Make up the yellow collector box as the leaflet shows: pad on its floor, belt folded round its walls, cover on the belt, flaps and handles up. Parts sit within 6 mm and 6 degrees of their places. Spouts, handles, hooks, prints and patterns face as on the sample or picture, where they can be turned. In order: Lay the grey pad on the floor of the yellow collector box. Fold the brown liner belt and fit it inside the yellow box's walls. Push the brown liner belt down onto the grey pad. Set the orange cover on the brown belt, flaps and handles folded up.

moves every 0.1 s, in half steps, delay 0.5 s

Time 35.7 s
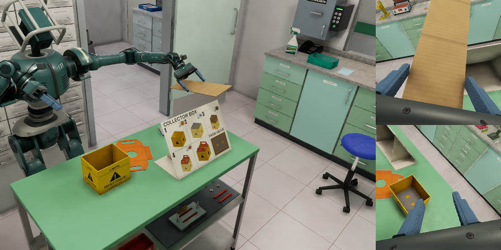C531 R391650510575565489525457413050e305670495 L520670637563543435423545455099e425664713

R510522489495492513500 L414490405521536461500
R510520489495492513500 L413490406520534463500
R508522490495492513500 L410492408518534462500
R510520491496492511500 L410494409516532463500
R508518490496494511500 L410496409515530465500e525496456
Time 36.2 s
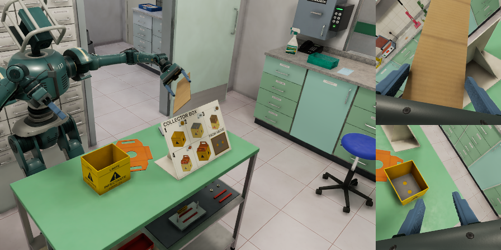C531 R394656507567574490538455419050e309669496 L501665613554540426433574492099e426663710

R508516490497494509500 L409494411513530464500
R507516492497494509500 L407494411511528464500
R507516494497494508500 L408496413510526466500
R505516493497496508500 L406494414508524467500
R504518495498496506500 L407492417507522469500
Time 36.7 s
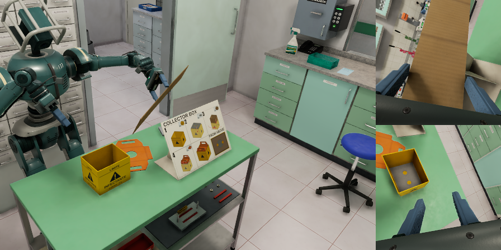C531 R397663504557582492550457425050e313668496 L476663586542537417469592525099e433664699

R503516497499496504500 L410492420506520472500
R503514497499498504500 L418492427502516477500
R501510498 L438494443500510483500e505494434
R500506500 L455496460500506489500
L477496481500504494500
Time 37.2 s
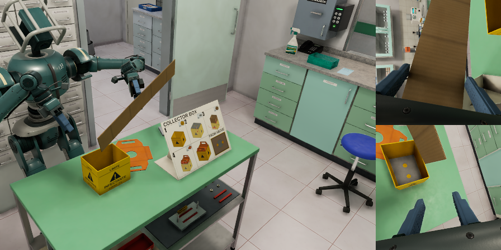C531 R399667502551586492557460429050e315668497 L451662562533533412507592537099e440664680

hold
hold
L502500501
R500500500499498502474
R504504501500496511500
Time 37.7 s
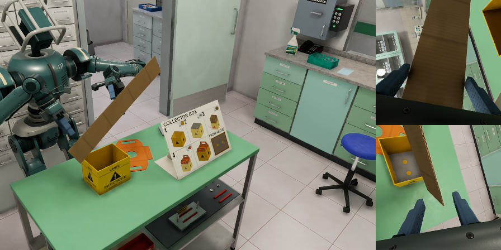C531 R399670502549587492559460430050e315669497 L434660547529530409527589538099e442663665

R509510503502492524500e530462505 L500500500
R514516503503486539500e543438509 Le500500500
R513518498504484548500e555424518 Le500502500
R513518498503484550500e562426527
R511516498502486546500e562438533
